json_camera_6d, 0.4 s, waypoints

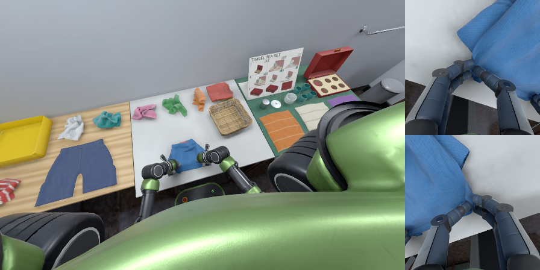R 10 174 871, -1 39 92, 99 11 -3, 0, tips 0 -8 147, 12 7 148, -12 7 148. L -172 216 849, -1 39 92, 80 -56 24, 0, tips 0 9 146, 12 -6 147, -12 -7 148. Base. Camera 1658, 0 -44 -90
{"right": {"position": [0.010, 0.174, 0.871], "rotation": [0.110, -0.915, 0.389, 0.994, 0.106, -0.033], "gripper": 0.000, "thumb": [0.000, -0.008, 0.147], "index": [0.012, 0.007, 0.148], "middle": [-0.012, 0.007, 0.148]}, "left": {"position": [-0.172, 0.216, 0.849], "rotation": [-0.606, -0.735, 0.304, 0.796, -0.555, 0.243], "gripper": 0.000, "thumb": [0.000, 0.009, 0.146], "index": [0.012, -0.006, 0.147], "middle": [-0.012, -0.007, 0.148]}, "base": [0.000, 0.000, 0.000]}

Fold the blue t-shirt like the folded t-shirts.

{"right": {"position": [0.011, 0.166, 0.861], "rotation": [0.110, -0.919, 0.378, 0.994, 0.108, -0.028], "gripper": 0.000, "thumb": [0.000, 0.015, 0.134], "index": [0.012, -0.012, 0.139], "middle": [-0.012, -0.012, 0.138]}, "left": {"position": [-0.174, 0.210, 0.840], "rotation": [-0.605, -0.742, 0.289, 0.796, -0.555, 0.243], "gripper": 0.000, "thumb": [0.000, -0.013, 0.134], "index": [0.012, 0.013, 0.138], "middle": [-0.012, 0.013, 0.138]}, "base": [0.000, 0.000, 0.000]}
